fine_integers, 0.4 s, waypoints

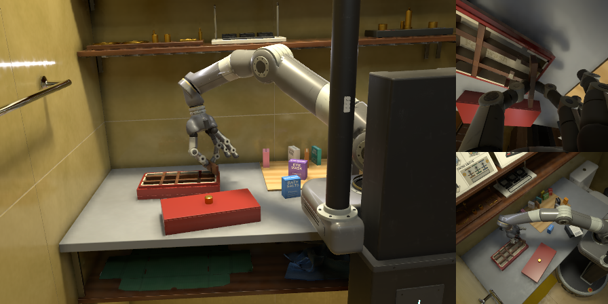R 581 399 111, -17 -15 -97, 36 -93 8, 4, tips 0 -15 175, 30 95 176, 0 13 178, -30 98 176. Camera -865 492 606, 95 -11 -31, -13 -99 -4
58136,39908,11079,29602,5349,-3011,404,0,-1455,17505,3034,9526,17576,0,1279,17759,-3034,9785,17558

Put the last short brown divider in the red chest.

58019,43421,10744,30478,-736,-3320,0,0,762,16328,3034,9497,17588,0,-2221,15764,-3034,9777,17564
